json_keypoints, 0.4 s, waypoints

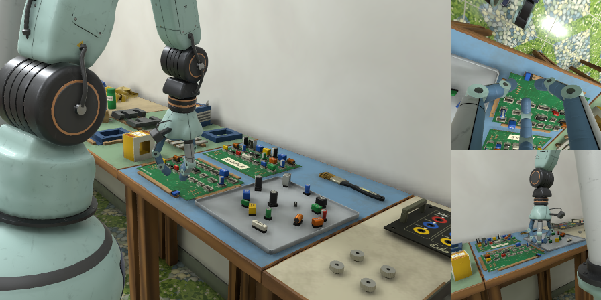R 237 162 70, -1 11 -99, -5 99 11, 32, tips 0 -24 146, 21 12 146, -20 12 146. Base. Camera -108 -641 411, 48 82 -31, 87 -49 3
{"arm": {"points": [237.4, 148.8, 188.9, 237.8, 136.7, 66.8, 235.3, 188.0, 72.6], "thumb": [0.0, -24.2, 146.3], "index": [20.5, 12.2, 146.2], "middle": [-20.2, 11.9, 146.5]}, "base": [0.0, 0.0, 0.000]}

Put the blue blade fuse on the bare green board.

{"arm": {"points": [241.3, 146.3, 168.6, 244.8, 135.4, 46.3, 228.9, 184.9, 52.7], "thumb": [0.0, -24.5, 146.4], "index": [21.1, 12.5, 146.4], "middle": [-20.7, 12.2, 146.6]}}
